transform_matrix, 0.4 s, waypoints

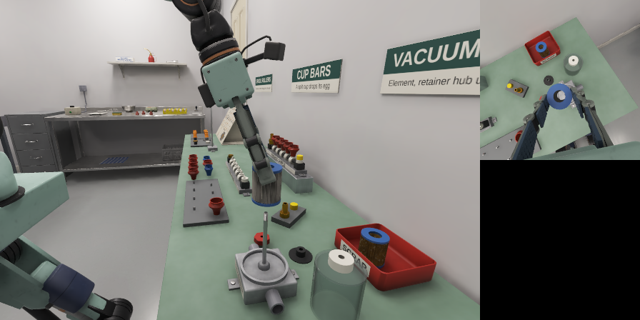R 579 -79 240, 37 -5 -93, -16 -99 0, 52. Camera 490 -461 366, 12 95 -29, 99 -12 0
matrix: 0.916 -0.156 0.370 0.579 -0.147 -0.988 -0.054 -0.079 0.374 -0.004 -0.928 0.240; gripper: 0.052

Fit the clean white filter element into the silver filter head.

matrix: 0.916 -0.170 0.364 0.576 -0.155 -0.985 -0.071 -0.093 0.371 0.008 -0.929 0.233; gripper: 0.046
